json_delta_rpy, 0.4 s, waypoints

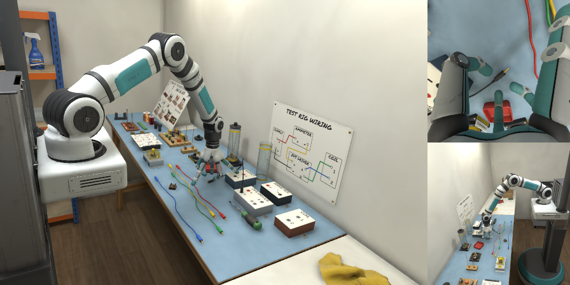R 611 217 30, 1 -3 -100, -6 100 -3, 44, tips 0 -30 132, 112 -37 130, 17 24 133, -18 25 132, -116 -39 126. Base. Camera 2 -814 665, 47 80 -36, 87 -48 7

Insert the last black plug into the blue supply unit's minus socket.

{"arm": {"position": {"x": 1.5, "y": 6.8, "z": -16.4}, "rotation": {"roll": -0.1, "pitch": 0.5, "yaw": 15.3}, "thumb": {"thumb_x": 0.0, "thumb_y": 0.5, "thumb_z": 0.0}, "index": {"index_x": 0.4, "index_y": -0.2, "index_z": -0.4}, "middle": {"middle_x": 0.1, "middle_y": 0.1, "middle_z": -0.1}, "ring": {"ring_x": 0.4, "ring_y": -0.7, "ring_z": -0.1}, "little": {"little_x": 0.9, "little_y": 2.2, "little_z": 1.6}}, "base": {"forward": 0.0, "left": 0.1, "turn_left": 0.0}}
